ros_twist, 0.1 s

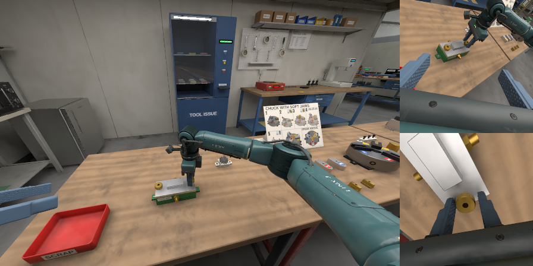R 525 -67 73, 0 0 -100, 96 -29 0, 36. L 352 240 276, 54 -75 -39, -67 -66 34, 110. Base. Camera 119 -19 505, 87 -19 -46, -21 -98 0

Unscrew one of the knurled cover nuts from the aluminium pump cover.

right_twist: {linear: {x: 0.000, y: 0.000, z: 0.000}, angular: {x: 0.00, y: 0.00, z: -2.02}}
right_gripper: {position: 0.036}
left_twist: {linear: {x: 0.000, y: 0.000, z: 0.000}, angular: {x: 0.00, y: 0.00, z: 0.00}}
left_gripper: {position: 0.110}
cmd_vel: {linear: {x: 0.000, y: 0.000}, angular: {z: 0.00}}
